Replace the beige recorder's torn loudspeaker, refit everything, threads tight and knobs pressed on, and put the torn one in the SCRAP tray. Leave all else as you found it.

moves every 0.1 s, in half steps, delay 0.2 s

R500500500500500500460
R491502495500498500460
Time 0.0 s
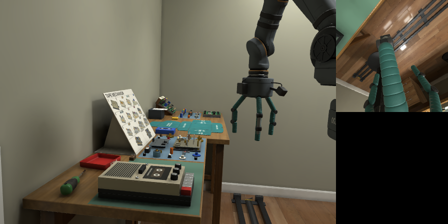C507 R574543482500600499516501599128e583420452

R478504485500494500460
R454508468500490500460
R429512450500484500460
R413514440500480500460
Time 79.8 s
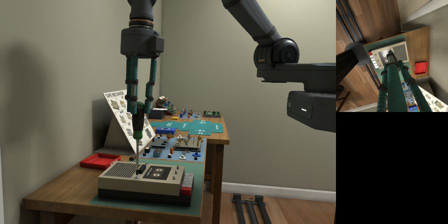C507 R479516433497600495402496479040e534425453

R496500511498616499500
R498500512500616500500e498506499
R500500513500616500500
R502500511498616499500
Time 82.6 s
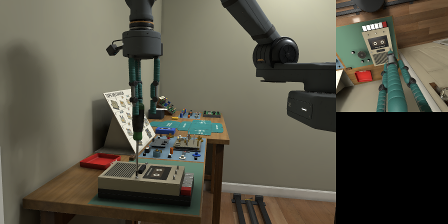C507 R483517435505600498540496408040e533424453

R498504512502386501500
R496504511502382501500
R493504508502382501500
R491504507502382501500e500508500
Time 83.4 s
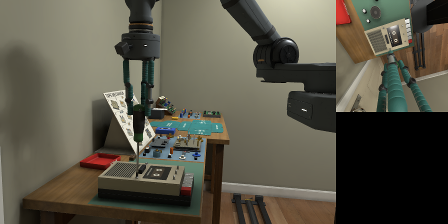C507 R480518438501600504591497540040e533425452

R489504494502382501500
R490504492502382501500
R493504491500382500500
R493504489500382500500
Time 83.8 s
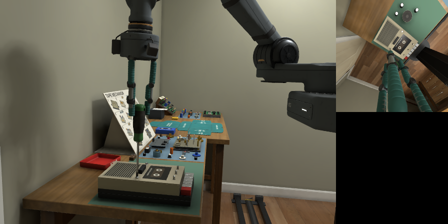C507 R478518438497600504526497596040e533425452

R496504488502382501500
R499504487502382501500
R502504488500384500500e503508510
R503504491500384500500
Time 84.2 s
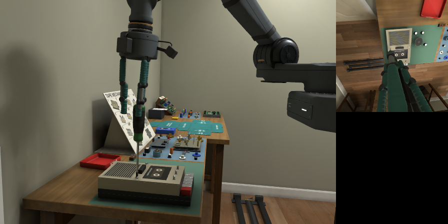C507 R477518435495600500441497581040e533424452

R507504492500382500500
R509504493502382501500
R511504493502382501500
R510504495503390499500
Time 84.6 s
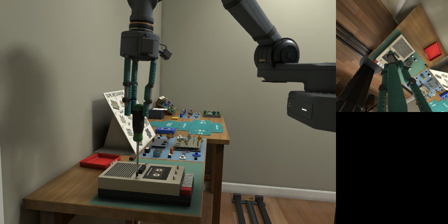C507 R478518433496600496400496506040e534425453

R507504498501430498500
hold
R500504500500496500500
hold
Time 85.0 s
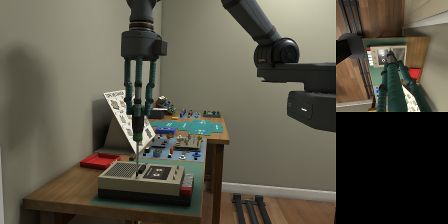C507 R480518432499600495416496445040e533425453

hold
R500496500
R500488500500508500500
R495488502500550500500
R490494503500594500500
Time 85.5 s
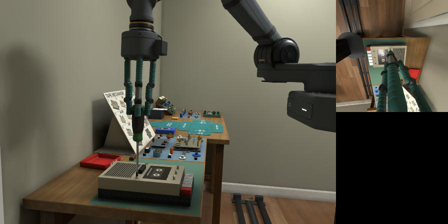C507 R480517432499600495416496445040e534425453

R488500504500612500500
R489500507498614499500
R493500508498616499500e499506502
R496498511500616500500
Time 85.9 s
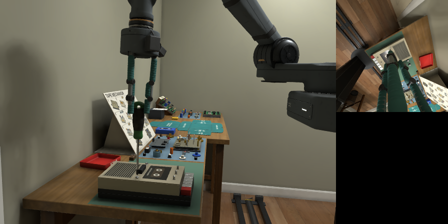C507 R478516433496600497401497511040e534424453

R498498512498616499500
R500500513498616499500
R502500511500618500500
R505500510500618500500
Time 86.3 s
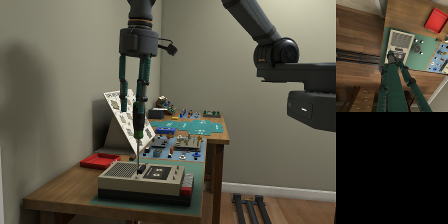C507 R477516435496600500437497578040e533425453

R507500509500616500500
R510500508498616499500
R511500506498616499500
R511500504500616500500
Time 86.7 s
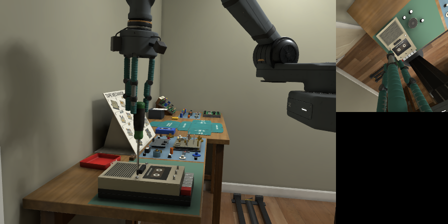C507 R478516438498600504521497598040e533424452

R513500500500618500500e499504502
R511500498498616499500e499504504
R512500496498616499500e499502502
R509498493498616499500e501500503
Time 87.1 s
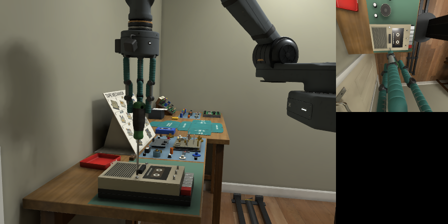C507 R480516438501600504589497545040e533424452

R508498490500616500500
R506500489500618500500
R504500489498618499500
R502500490498608499500
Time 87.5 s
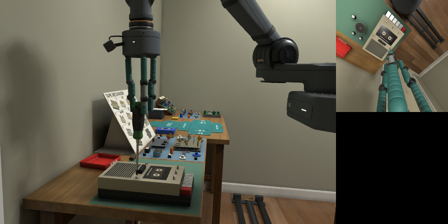C507 R482516437504600501591497459040e533424453

R500500494500566500500
R500498496500524500500
R501498498
hold
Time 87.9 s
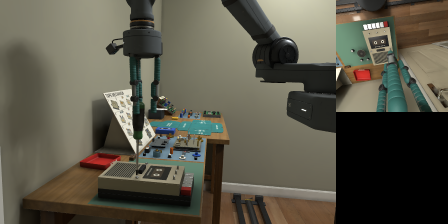C507 R483516435504600498541497409040e533423452

R499502502
R500508500
R500514500500492500500
R500510504500450500500
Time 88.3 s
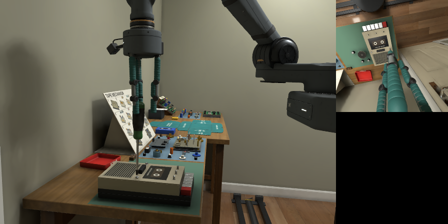C507 R483516435504600498539496408040e533423452

R500504511500406500500
R498504512502388501500
R497504509502384501500
R493504508502382501500
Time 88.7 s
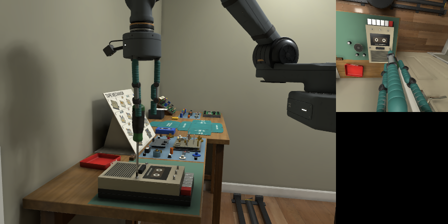C507 R483518436504600499569496428040e533424452

R491504507502382501500e499508502
R490504505500382500500
R488504504500382500500
R487504500500384500500
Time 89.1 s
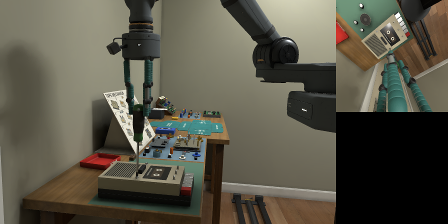C507 R481518438503600503600497508040e532425452

R489504496502384501500
R489504494502382501500
R490504492502382501500
R493504491500382500500
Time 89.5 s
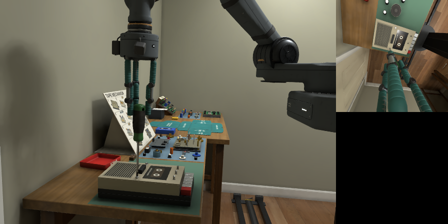C507 R479518438499600504557497582040e532425452

R495504490500382500500
R499504487500382500500
R500504487502382501500
R503504486502382501500e500510504
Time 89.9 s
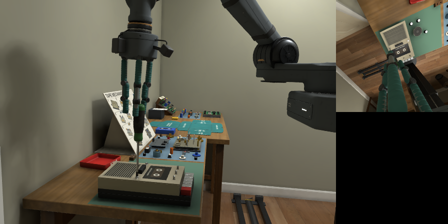C507 R477518436496600502471497596040e533424452

R504504489501384498500e500510506
R507504492501384498500
R509504493500382500500
R511504493500382500500
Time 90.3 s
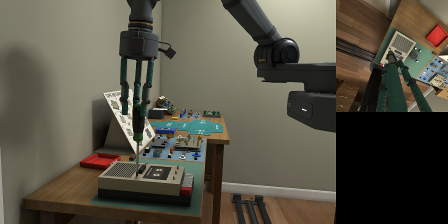C507 R477518434496600498407497538040e533425453

R510504495503390499500
R508504496501432498500
R503504499500476500500
hold
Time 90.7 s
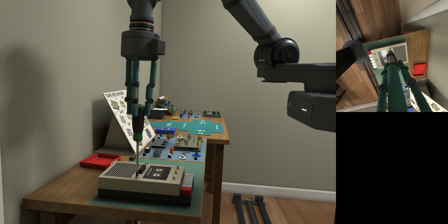C507 R479518432498600495411496454040e533425453

hold
R500496500
R500488500501508498500
R495488502501550498500
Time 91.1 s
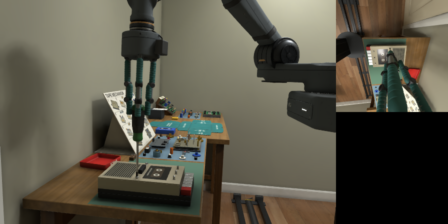C507 R480518432499600495417496444040e534425453

R490494503500594500500
R488498504500612500500
R491500507500616500500
R492500510500616500500e499506502
